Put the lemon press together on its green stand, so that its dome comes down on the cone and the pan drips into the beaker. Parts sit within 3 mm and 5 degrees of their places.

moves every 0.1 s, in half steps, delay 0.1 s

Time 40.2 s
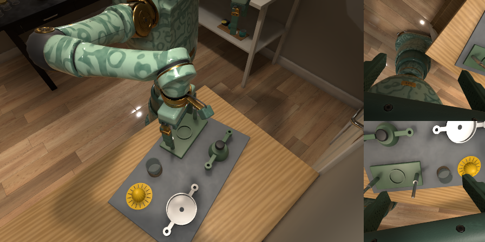C555 R494632337501600500456500410110e424577356 L547621441500600500457500410110e573565508

hold
B499499500
B496496501
B492492503
R496500499 L496498499 B489488504
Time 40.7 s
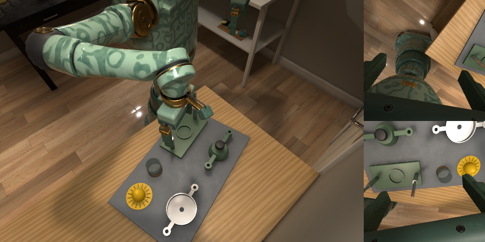C555 R493631337500600500457500410110e423577356 L545621440500600500457500410110e572565508

B485484505
B482481506
B480478507
B476475508
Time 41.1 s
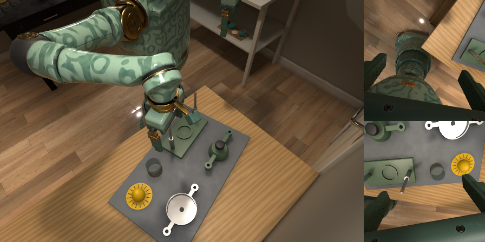C555 R486632333501600500458500409110e416577352 L536621438500600500458500409110e563565506

B474472509
B473471509
B471470509
B471469509
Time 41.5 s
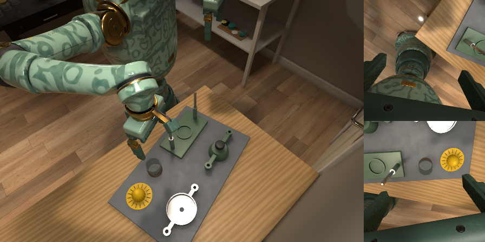C555 R474632328501600500460500408110e404577344 L522621433500600500461500408110e547565502

B472469510
B471469510
B472471509
R499498502 B474472509
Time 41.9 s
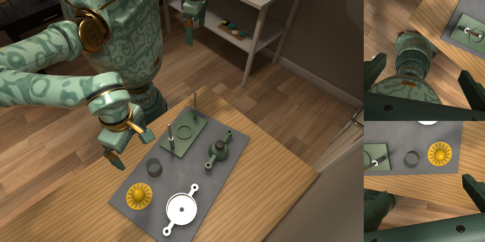C555 R461632321501600500463500407110e391577336 L506621428500600500464500407110e529565498

B476475508
B479477507
B482480506
B484484505
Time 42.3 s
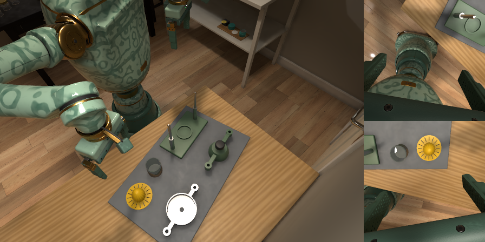C555 R451632315501600500465500406110e380577328 L493621424500600500466500406110e514565494

B487487504
B492491503
B495495502
hold
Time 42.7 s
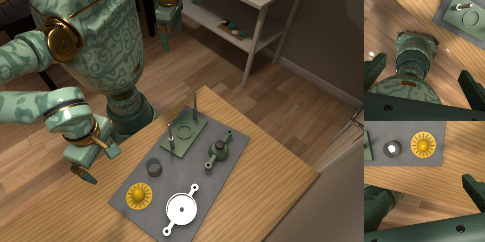C555 R446632313501600500467500406110e375577324 L487621421500600500467500406110e506564491

hold
hold
hold
hold
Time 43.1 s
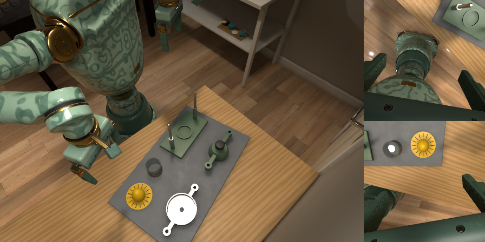C555 R446632313501600500467500406110e374577324 L487621422500600500467500406110e505564491

hold
R498508499500504500500
R494524498502508501500e495522494
R492542500504514499500e495540490
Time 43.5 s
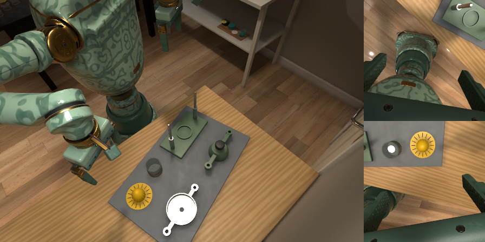C555 R446633313500600500465500406110e374577324 L487621422500600500467500406110e505564491

R495560503504518499500e495550488
R501574511506520502500e500560485
R510584522506520502500e509572484
R522586532504516501500e522574484
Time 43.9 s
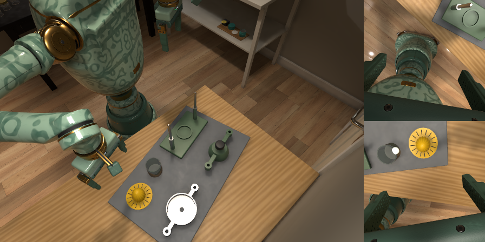C555 R445648314500600504452504412110e373588321 L487621422500600500467500406110e505564491

R533584544501512502500
R541578550499510502500
R546568556e554556489
R546554556496502501500e557540492
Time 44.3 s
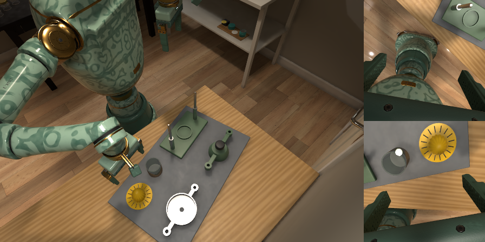C555 R453666324499600506444504417110e380605318 L487621422500600500467500406110e505565491

R545538551492500498500e552528495
R535532544494498498500e545518497
R526520531494498498500
R517510520496498499500
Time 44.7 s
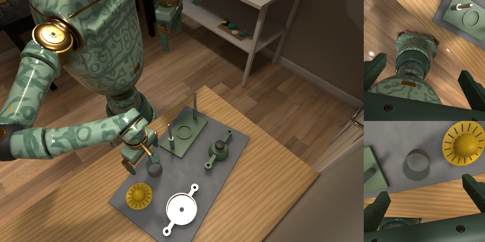C555 R462675334499600501444500417110e392612316 L487621422500600500467500406110e505564491

hold
R499500502
hold
hold
hold
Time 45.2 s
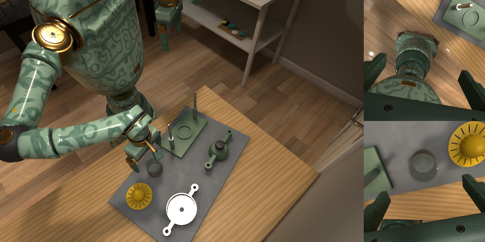C555 R464675335500600500445500417110e395613316 L487621422500600500467500406110e505565491

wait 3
R506512495500500500472
R514530490
R513550491
R507562496
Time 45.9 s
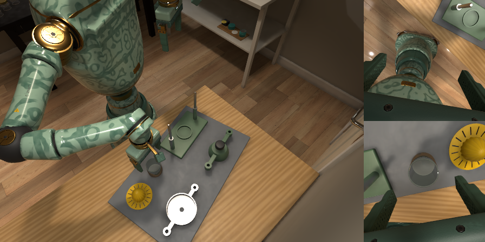C555 R465679334499600500445500417082e396615317 L487621422500600500467500406110e505565491

R502556499499500498500
R500542500
R498530499
R500520500
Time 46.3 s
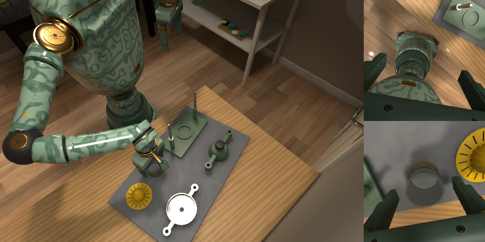C555 R466691334500600500445500417082e398619317 L487621422500600500467500406110e505565491

R499510502
hold
hold
R500500500500500500467
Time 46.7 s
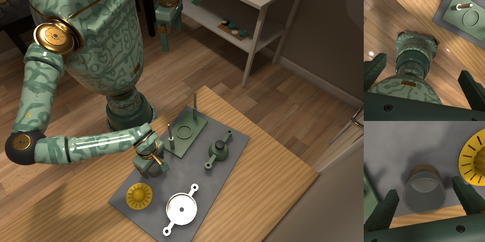C555 R466694334500600500445500417082e398620318 L487621422500600500467500406110e505565491

R500500500
hold
hold
R500496500
R500478500500500500492
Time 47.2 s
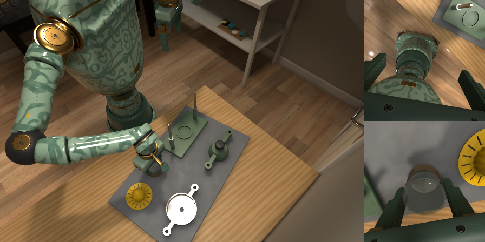C555 R466694333500600500445500417055e398620318 L487621422500600500467500406110e505565491

R499456502
R501432502
R503412505
R505402510
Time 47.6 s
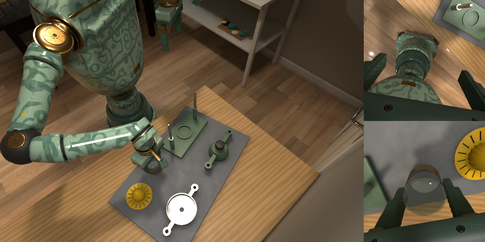C555 R467685334501600500445500417055e397617317 L487621422500600500467500406110e505565491

R510400514
R514400521
R518402529
R526408537
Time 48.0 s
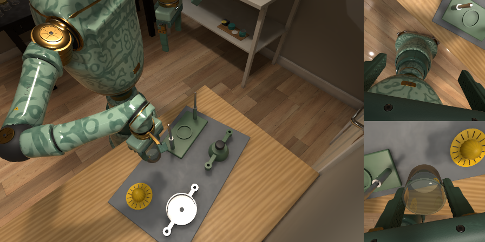C555 R469663337501600500445500417055e399611316 L487621422500600500467500406110e505565491

R533416548
R542428561
R548444569
R549462574
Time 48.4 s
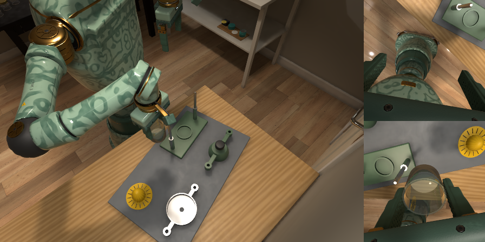C555 R476645347500600500445500417055e412606317 L487621422500600500467500406110e505565491

R547480571
R543502565
R539522558
R533546548501498498500
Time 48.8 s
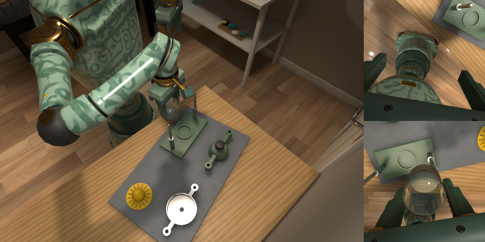C555 R486641362499600500445499417055e429603322 L487621422500600500467500406110e505564491

R527566542
R519582533
R516592524
R510600516e502572515
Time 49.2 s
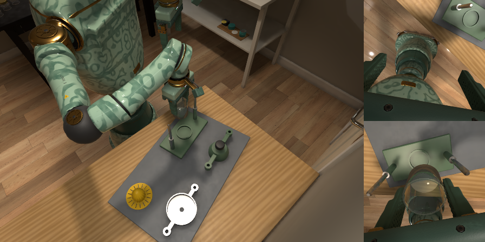C555 R493654372500600500445499416055e437611327 L487621422500600500467500406110e505564491

R505600510e495574515
R501590504e490562514
R499576502e488548511
R498554499e489536507
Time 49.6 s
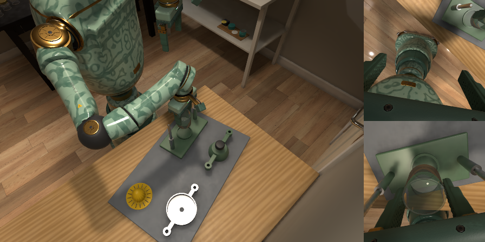C555 R495675374500600500445500416055e438625330 L487621422500600500467500406110e505565491

R498536499500500500500
R498518499
R498506499
hold
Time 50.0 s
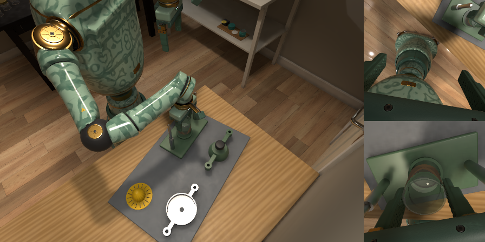C555 R495684374500600500445500416055e436631332 L487621422500600500467500406110e505565491

hold
R499508498
R497516497
R496516499
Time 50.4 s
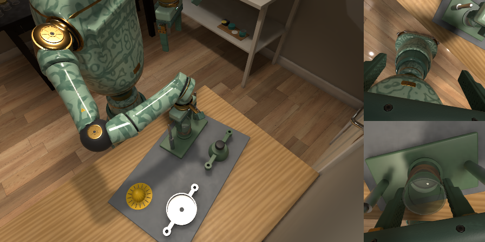C555 R494685374500600500445500416055e436631332 L487621422500600500467500406110e505565491

R498512499
R500510500
R500510500
R500510500
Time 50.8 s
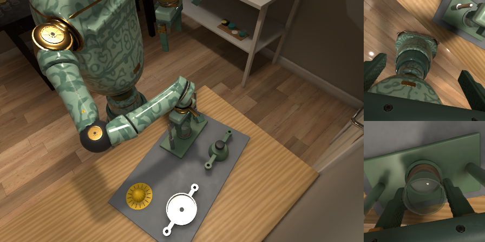C555 R494688374500600500445500416055e435633332 L487621422500600500467500406110e505565491

R499508502
hold
hold
R500498500
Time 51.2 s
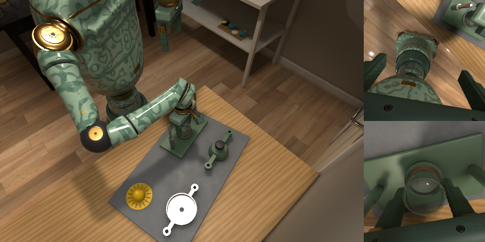C555 R494690374500600500445500416055e435634332 L487621422500600500467500406110e505565491

hold
hold
hold
R499500502500500500514
hold
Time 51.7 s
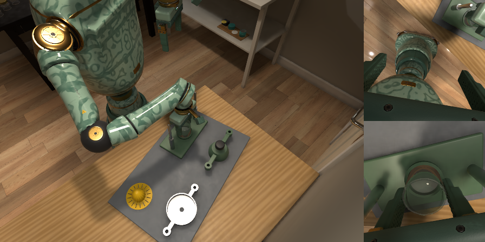C555 R494690374500600500445500416055e435634332 L487621422500600500467500406110e505565491

hold
R498498499
hold
R498484499
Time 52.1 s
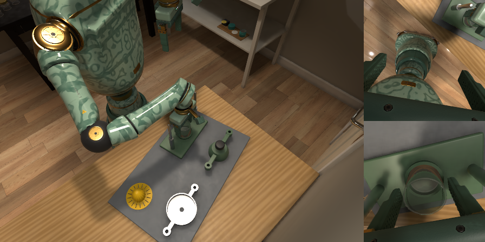C555 R494690374500600500445500416069e435634332 L487621422500600500467500406110e505565491

R499466502
R500442500
R499418498500498500500
R499404496
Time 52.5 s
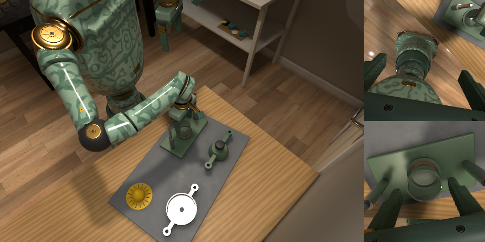C555 R494680374500600500446500416069e436630331 L487621422500600500467500406110e505565491

R499400491500496500500
R498404485500494500500
R498412479499494502500e501448490
R497432470499494502500
